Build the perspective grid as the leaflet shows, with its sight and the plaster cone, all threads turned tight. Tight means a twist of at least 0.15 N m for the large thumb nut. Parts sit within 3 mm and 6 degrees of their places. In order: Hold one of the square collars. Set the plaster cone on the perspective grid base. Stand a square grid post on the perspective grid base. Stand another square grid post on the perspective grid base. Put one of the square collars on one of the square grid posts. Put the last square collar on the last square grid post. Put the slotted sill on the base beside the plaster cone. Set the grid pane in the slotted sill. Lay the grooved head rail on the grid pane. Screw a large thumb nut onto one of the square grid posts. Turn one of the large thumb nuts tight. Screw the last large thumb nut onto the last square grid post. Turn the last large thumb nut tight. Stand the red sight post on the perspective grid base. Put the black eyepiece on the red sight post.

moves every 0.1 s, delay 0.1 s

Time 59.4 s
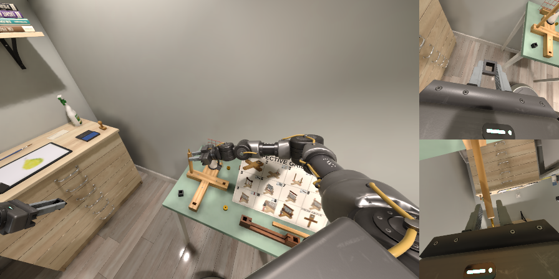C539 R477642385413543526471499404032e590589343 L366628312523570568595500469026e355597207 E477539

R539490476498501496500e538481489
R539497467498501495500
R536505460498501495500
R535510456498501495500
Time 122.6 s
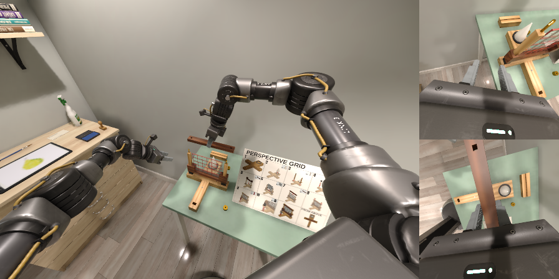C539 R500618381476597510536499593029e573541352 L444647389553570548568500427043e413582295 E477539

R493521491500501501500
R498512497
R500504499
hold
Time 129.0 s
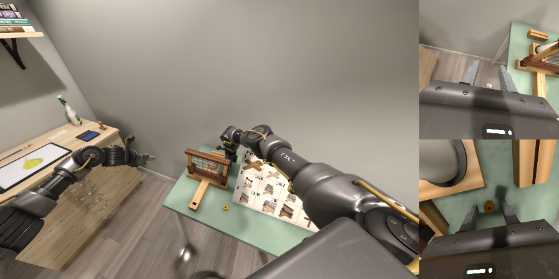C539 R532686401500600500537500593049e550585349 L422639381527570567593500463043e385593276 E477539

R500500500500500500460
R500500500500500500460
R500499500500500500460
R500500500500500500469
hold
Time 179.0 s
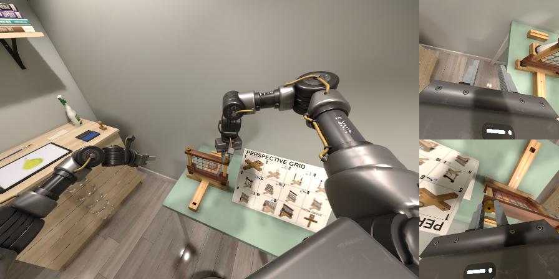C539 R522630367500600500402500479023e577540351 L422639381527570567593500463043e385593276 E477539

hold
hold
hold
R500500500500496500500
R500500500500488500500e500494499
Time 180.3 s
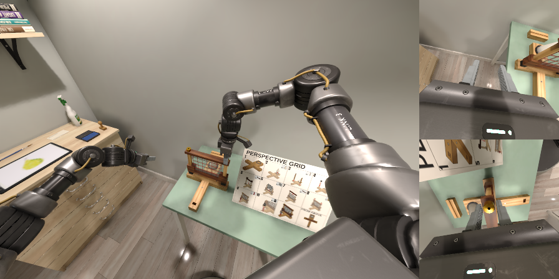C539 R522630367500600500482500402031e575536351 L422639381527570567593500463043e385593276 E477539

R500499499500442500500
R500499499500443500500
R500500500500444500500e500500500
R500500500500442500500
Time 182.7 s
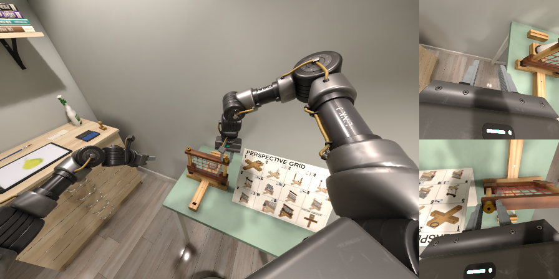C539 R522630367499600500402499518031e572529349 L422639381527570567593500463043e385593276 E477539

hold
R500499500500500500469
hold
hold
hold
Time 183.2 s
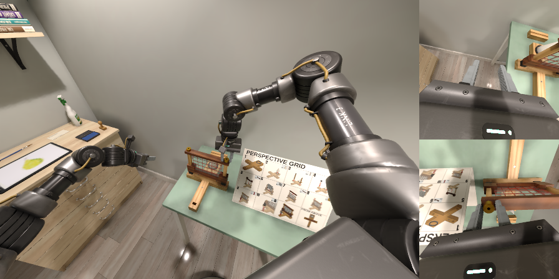C539 R522630367499600500401500517023e572529349 L422639381527570567593500463043e385593276 E477539

hold
hold
R500500500500505500500
R500501500500512500500
R500501500500526500500
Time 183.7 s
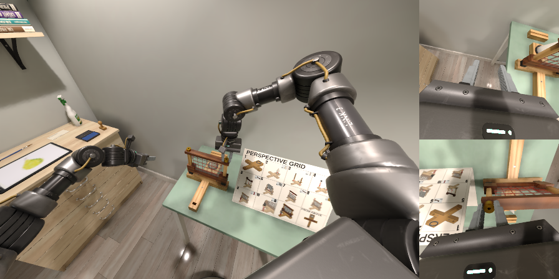C539 R522630367499600500402500519022e572529349 L422639381527570567593500463043e385593276 E477539

R500501500500542500500
R500501500500552500500e504505501
R500501500500556500500
R500501499500557500500
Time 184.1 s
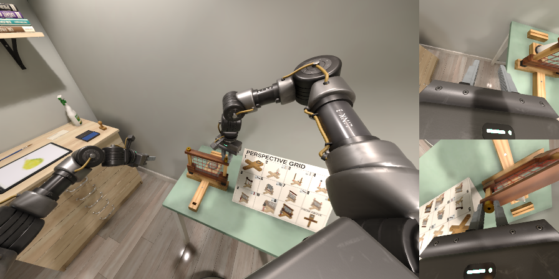C539 R522630367499600500425500566022e573531350 L422639381527570567593500463043e385593276 E477539

R500501499500558500500
R500501500500558500500
R500501500500557500500
R500501500500557500500e503506501
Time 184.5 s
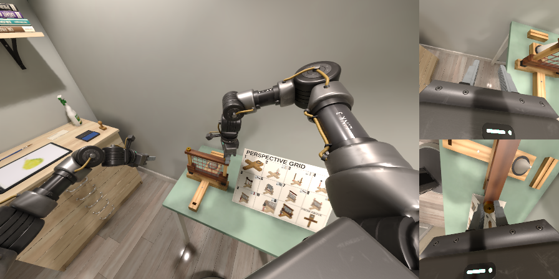C539 R522630367500600500498500600022e575535350 L422639381527570567593500463043e385593276 E477539

R500501500500557500500
R500501500500557500500
R500501500500557500500
R500501500500557501500e501506501
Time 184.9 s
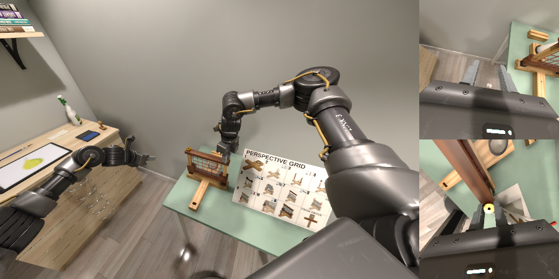C539 R522630367500600500572500570021e576538351 L422639381527570567593500463043e385593276 E477539

R500501499500557501500e501496499
R500501499499557501500
R500500500499557501500
R499500500499558501500e500499500
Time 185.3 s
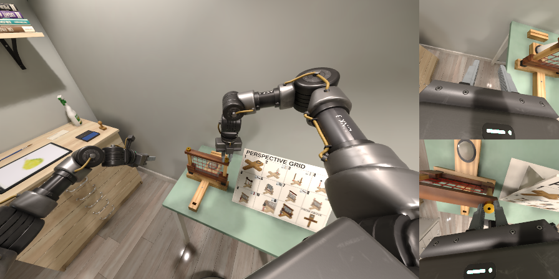C539 R522630367500600501600500496021e576538351 L422639381527570567593500463043e385593276 E477539

R499500500500557501500
R499500499500557500500e500500500
R499500500500557501500
R500500500500557501500e501496499
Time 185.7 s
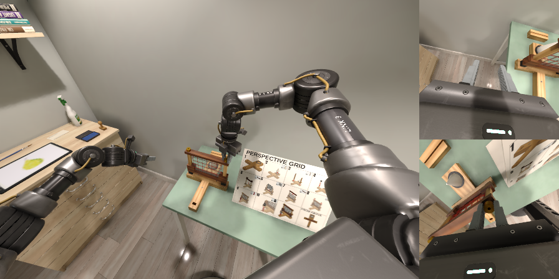C539 R522630367500600500565500424021e576539351 L422639381527570567593500463043e385593276 E477539

R500500500500557501500
R500500500500557501500
R499500500500557501500e499500500
R499500500500556501500e499494499
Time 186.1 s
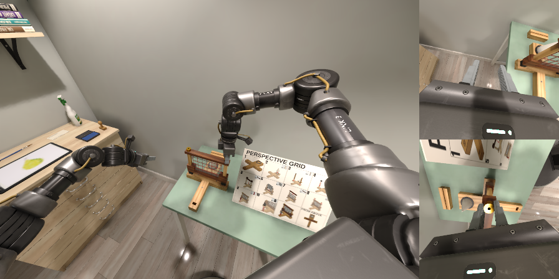C539 R522630367500600500489500401021e576540351 L422639381527570567593500463043e385593276 E477539

R499500500500557501500
R500500500500558501500
R500500500500557501500e502508501
R500500500500545501500
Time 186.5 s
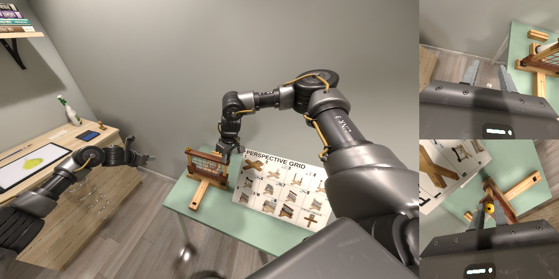C539 R522630367500600500420500440021e576540351 L422639381527570567593500463043e385593276 E477539

R500500500500524501500
hold
hold
R499500500500500500510
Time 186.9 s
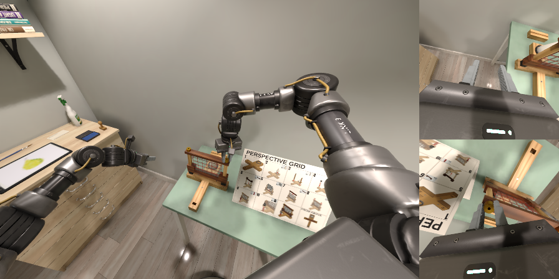C539 R522631367500600500403500477021e577541351 L422639381527570567593500463043e385593276 E477539

hold
hold
hold
R500500500500498500500
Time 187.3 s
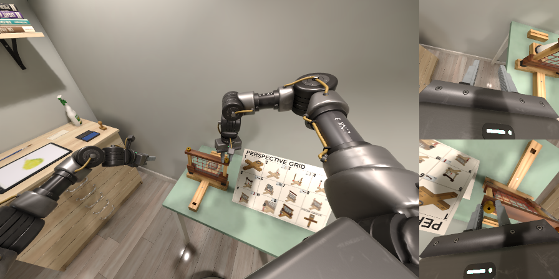C539 R522631367500600500403500477031e577541351 L422640381527570567593500463043e385593276 E477539

R500500500500492500500
R500500499500482500500
R500500499500466500500
R500500500500452500500e498493499
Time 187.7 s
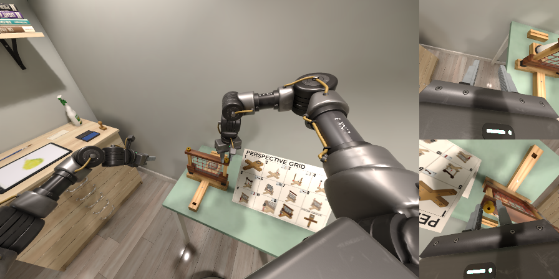C539 R522631367500600500406500465031e576541351 L422640381527570567593500463043e385593276 E477539

R501499500500445500500
R501499500500442500500e499489498
R500500500500443500500
R499500500500443500500
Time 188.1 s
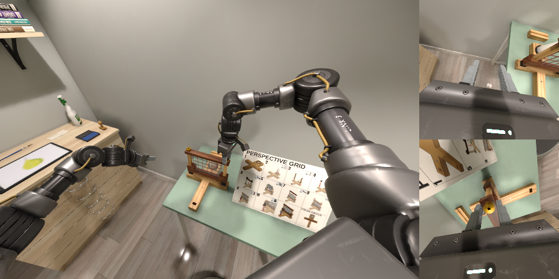C539 R522630367500600500455500411031e576538351 L422639381527570567593500463043e385593276 E477539

R500500500500442500500
R500500500501442500500e497490498
R500500499501443500500
R500499499500444500500
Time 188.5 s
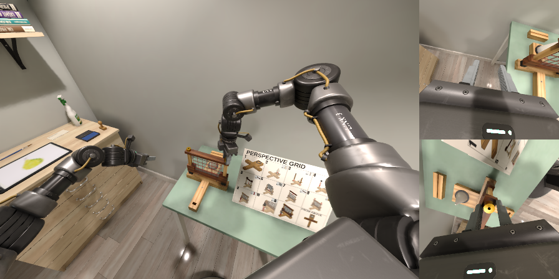C539 R522631367500600500535500406031e575535350 L422639381527570567593500463043e385593276 E477539

R500499500500444500500
R500500500500442500500e500499500
R500500500500443500500
R500500500500442500500
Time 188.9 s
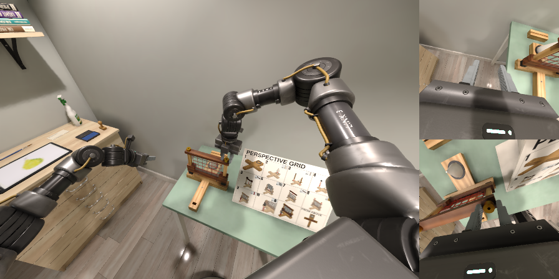C539 R522630367500600500592500461031e574533350 L422639381527570567593500463043e385593276 E477539

R500500500501443500500e502501500
R500500499501443500500
R500500500500443500500
R500499500500443500500e502501500
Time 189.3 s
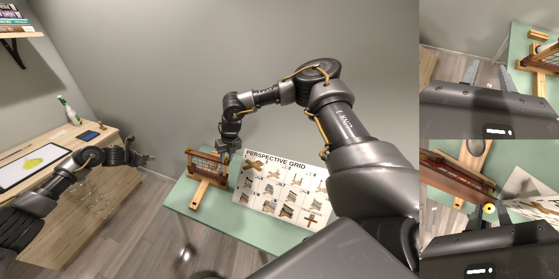C539 R522631367500600500591500542031e574533350 L422639381527570567593500463043e385593276 E477539

R500499500500443500500
R500500500500443500500
R500500500500442500500e501500500
R500500499501443500500
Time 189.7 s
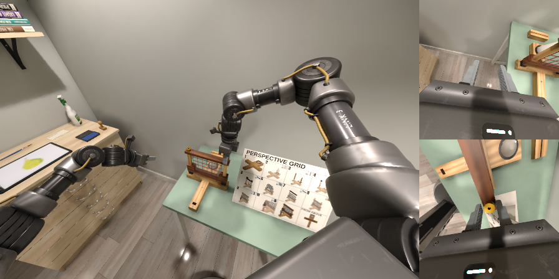C539 R522630367500600500532500595031e573532350 L422639381527570567593500463043e385593276 E477539

R500500500501443500500
R500500500500442500500e501503501
R500500500500442500500
R501500500500443500500
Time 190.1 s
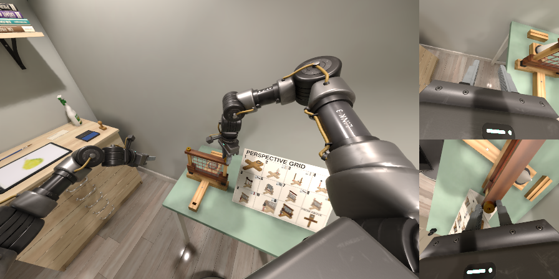C539 R522630367499600500452500588031e574532350 L422639381527570567593500463043e385593276 E477539

R501500500500443500500
R500500499500446500500
R499499499500466500500
R499499500500486500500
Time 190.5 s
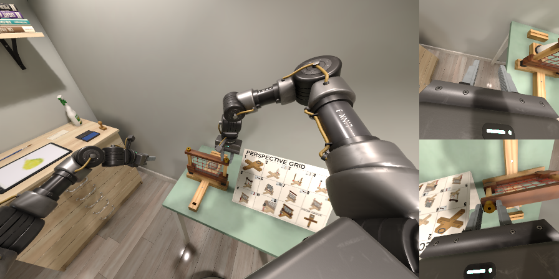C539 R522631367499600500406499535031e573531350 L422640381527570567593500463043e385593276 E477539

hold
R501500500
hold
R500500499500500500469
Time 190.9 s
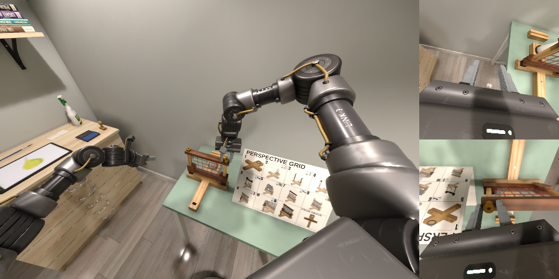C539 R522631367499600500401499514031e573531349 L422640381527570567593500463043e385593276 E477539

R500500500
hold
hold
hold
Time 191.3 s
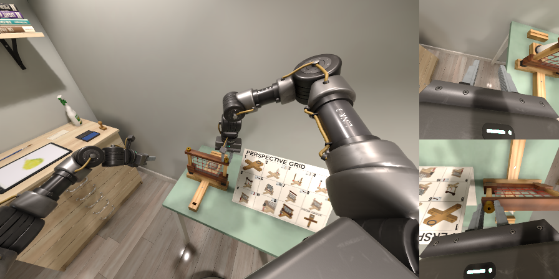C539 R522631367499600500401499514023e573531350 L422639381527570567593500463043e385593276 E477539

hold
R500500499500505500500
R500501499500513500500
R500501500500525500500
R500501500500540500500
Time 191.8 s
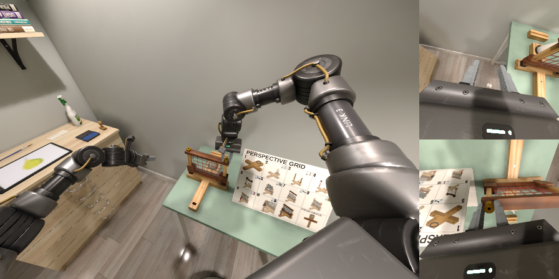C539 R522631367499600500402499522023e573531350 L422639381527570567593500463043e385593276 E477539

R500501500500551500500
R500501500500555500500e501506501
R500501500499555500500
R500501500499555500500
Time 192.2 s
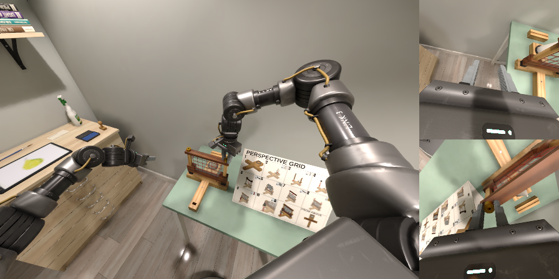C539 R522631367499600500436499577023e574534350 L422639381527570567593500463043e385593276 E477539

R500501500500555500500
R500501499500555500500
R500501499499555500500e502505501
R500501500499554500500
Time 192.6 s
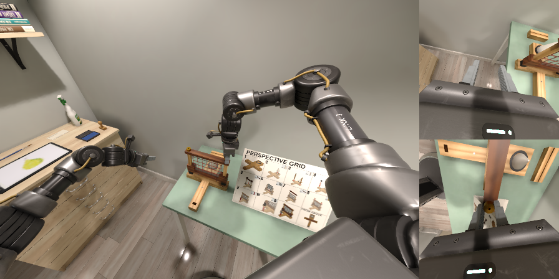C539 R522630367500600501510499599023e576537351 L422639381527570567593500463043e385593276 E477539

R500501500499554500500
R500501499500555500500
R500501499500556501500e499500500
R500501500499555501500
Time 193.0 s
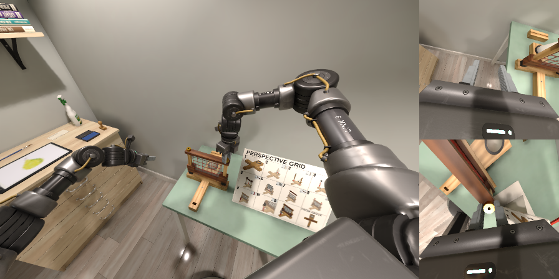C539 R522631367500600501577500564023e576540351 L422639381527570567593500463043e385593276 E477539

R500501500499555501500e501501500
R499501500500554500500e501500500
R499501500500554500500e499498500
R500501500500555501500
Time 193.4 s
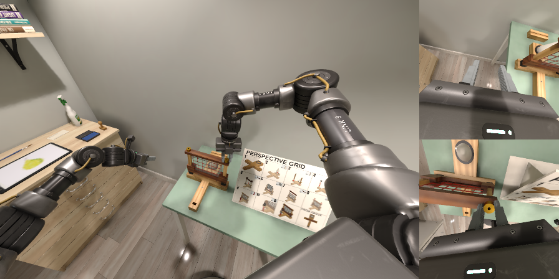C539 R522631367500600500600500490023e576539351 L422639381527570567593500463043e385593276 E477539

R500500500500556501500e503504500
R500500500500556501500e501497499
R499500500500555501500
R499500500500554501500e501501500
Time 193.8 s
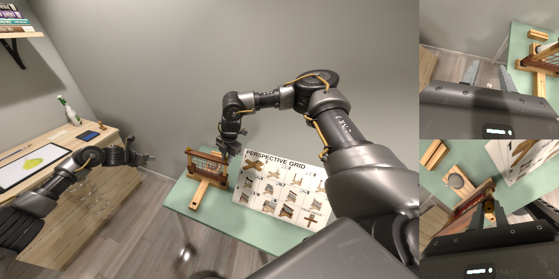C539 R522630367500600500562500422023e576539351 L422639381527570567593500463043e385593276 E477539

R499500500500555500500
R500500500500554500500e498498500
R500500500500555501500
R500500500500554501500e501502500
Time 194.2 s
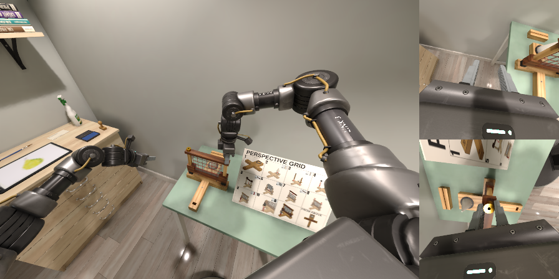C539 R522631367500600500489500401023e576539351 L422639381527570567593500463043e385593276 E477539

R500500500500555501500e500501500
R500500500500555501500e499495499
R500500500500555500500
R500500500500555500500
